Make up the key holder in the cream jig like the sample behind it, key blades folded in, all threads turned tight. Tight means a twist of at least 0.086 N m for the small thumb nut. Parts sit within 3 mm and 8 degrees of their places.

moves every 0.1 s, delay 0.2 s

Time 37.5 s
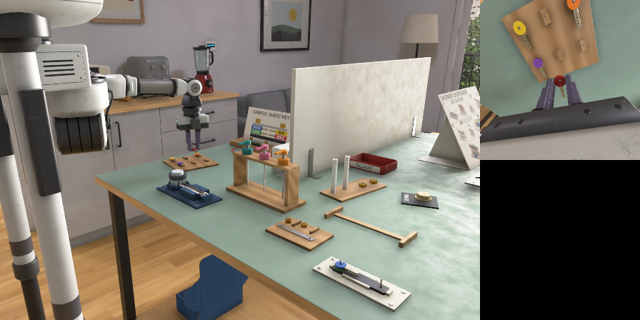C518 R456600595500600501593500537022e386537540

R518490437499523500500
R519492436499523500500
R520494436499523500500
R522496437499523500500
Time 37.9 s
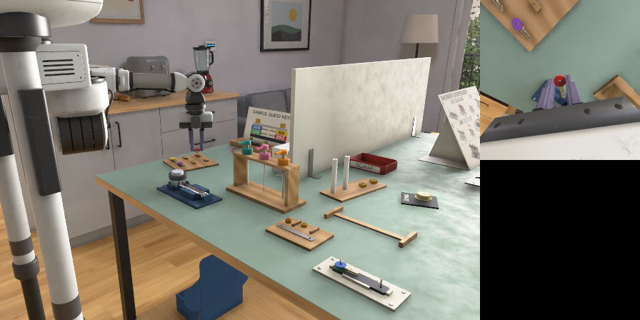C518 R463594568500600501600500504022e378532536

R524497438499523500500
R525498438499523500500
R526499439499523500500
R527499439499523499500
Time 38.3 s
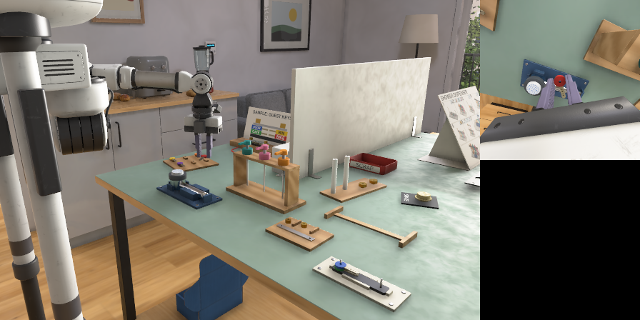C518 R472593542500600501596500471022e380529536

R529498440499523499500e538502510
R530499441499523500500
R531499442500523500500
R531499442500523500500
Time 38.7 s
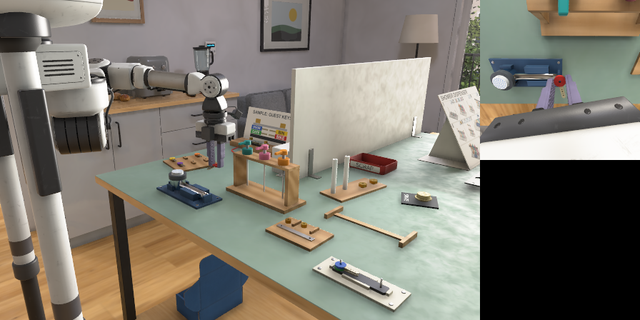C518 R483592516500600500580500440022e393528540

R532499443499523500500
R534499444499523500500
R536499445499523499500
R537499445500523499500e567505485
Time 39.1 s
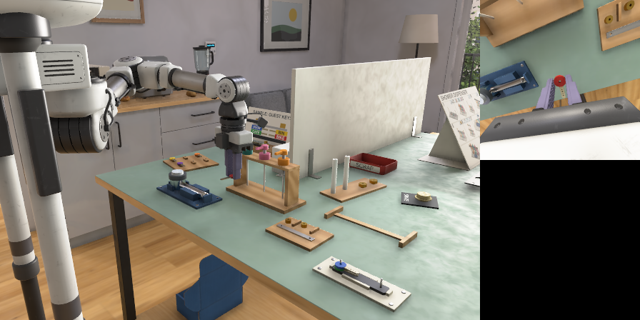C518 R496592491499600500556500417022e418527541

R537499446500522500500e567506479
R538499447500522500500e564503473
R540500448499523500500
R541500448499523499500
